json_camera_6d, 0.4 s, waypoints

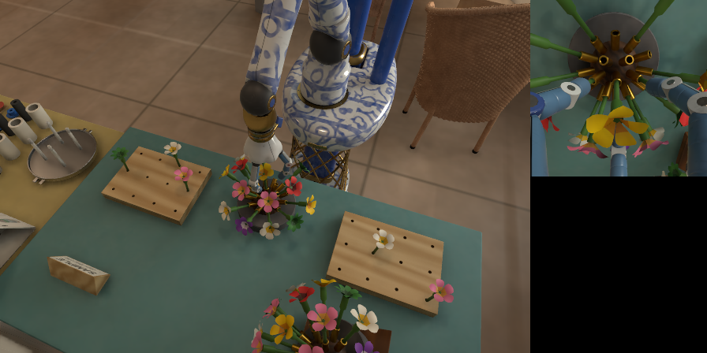R 1 -1 877, 6 64 77, 57 61 -55, 65, tips 0 -41 146, 35 20 147, -35 20 147. Base. Camera 867, -1 -59 -81
{"arm": {"position": [0.001, -0.001, 0.877], "rotation": [0.822, -0.467, 0.325, 0.566, 0.610, -0.555], "gripper": 0.065, "thumb": [0.000, -0.041, 0.146], "index": [0.035, 0.020, 0.147], "middle": [-0.035, 0.020, 0.147]}, "base": [0.000, 0.000, 0.000]}

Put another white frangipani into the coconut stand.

{"arm": {"position": [0.000, -0.020, 0.853], "rotation": [0.822, -0.467, 0.325, 0.566, 0.610, -0.555], "gripper": 0.070, "thumb": [0.000, -0.043, 0.146], "index": [0.037, 0.022, 0.147], "middle": [-0.037, 0.021, 0.147]}, "base": [0.000, 0.000, 0.000]}
